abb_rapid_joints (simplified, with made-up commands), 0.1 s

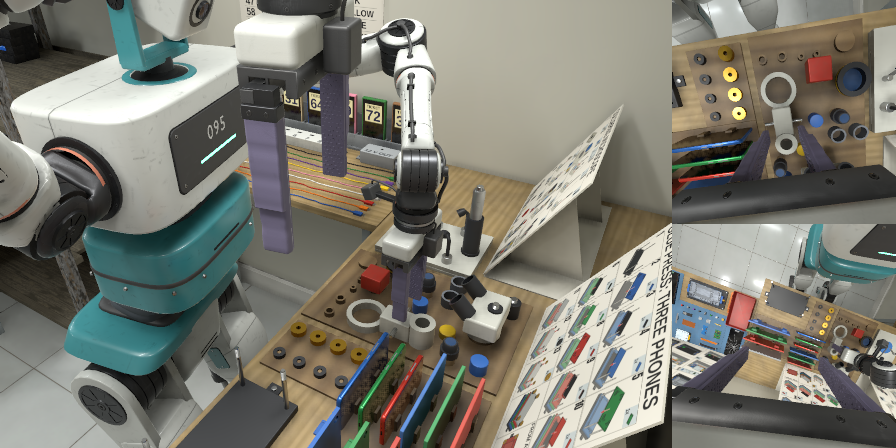R joints 157 35 -125 88 -39 103 -137, 383 -217 1256, 0 0 -100, 0 100 0, 128. L joints 102 23 -113 102 97 -70 63, 429 80 883, 0 0 -100, 21 98 0, 52. Torso joints 367. Base. Camera 551 -603 1503, -29 78 -55, 94 33 -2
T_ROB_R: MoveAbsJ [157.1,34.7,-124.6,88.4,-39.4,103.4,-137.2], v10, fine, tool0;
T_ROB_R: g_MoveTo 128.0;
T_ROB_L: MoveAbsJ [101.6,23.5,-113.1,101.8,97.3,-70.0,63.1], v10, fine, tool0;
T_ROB_L: g_MoveTo 51.9;
Set_torso [366.6];
Set_base [0.0,0.0,0.0];

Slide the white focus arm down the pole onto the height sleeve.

T_ROB_L: MoveAbsJ [100.5,23.2,-113.7,101.7,96.1,-69.2,63.4], v50, fine, tool0;
Set_base [-0.1,0.0,0.0];
